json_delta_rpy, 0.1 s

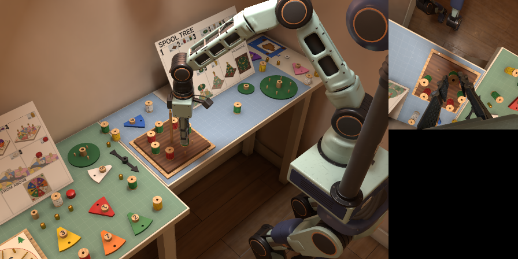R 436 297 112, -1 -1 -100, -69 72 0, 29. Base. Camera -345 927 1125, 54 -46 -70, -65 -76 0

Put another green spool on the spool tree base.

{"arm": {"position": {"x": -0.4, "y": -0.1, "z": -8.7}, "grip": 0.17}}
